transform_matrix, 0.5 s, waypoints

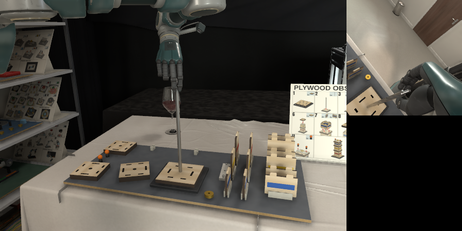R 471 -289 332, 0 0 -100, -94 -33 0, 14, tips 15 32 124, 23 61 125, 7 61 125, -10 41 66, -21 39 60. Base. Camera -344 -565 498, 90 32 -29, 32 -95 -5
matrix: 0.333 -0.943 -0.001 0.471 -0.943 -0.333 0.001 -0.289 -0.001 0.001 -1.000 0.332; gripper: 0.014; thumb: 0.015 0.032 0.124; index: 0.023 0.061 0.125; middle: 0.007 0.061 0.125; ring: -0.010 0.041 0.066; little: -0.021 0.039 0.060
base: 0.000 0.000 0.000

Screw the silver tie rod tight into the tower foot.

matrix: 0.299 -0.954 -0.001 0.470 -0.954 -0.299 0.001 -0.289 -0.002 0.001 -1.000 0.333; gripper: 0.006; thumb: 0.015 0.036 0.124; index: 0.023 0.057 0.125; middle: 0.007 0.056 0.125; ring: -0.010 0.041 0.065
